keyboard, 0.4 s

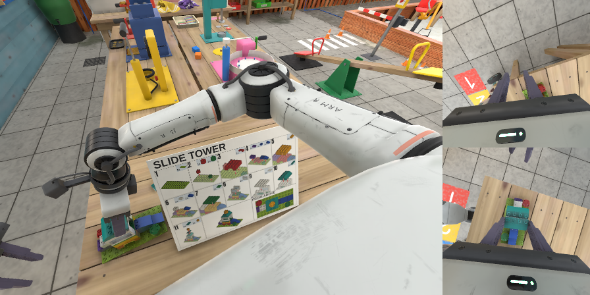R -275 487 159, -29 95 -15, -47 0 88, 63. L -452 506 47, 0 100 0, -13 0 99, 40. Base. Head -29 50. Camera 610, 0 77 64, 100 0 0

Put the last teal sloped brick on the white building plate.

R> a1 f4 w1 x10
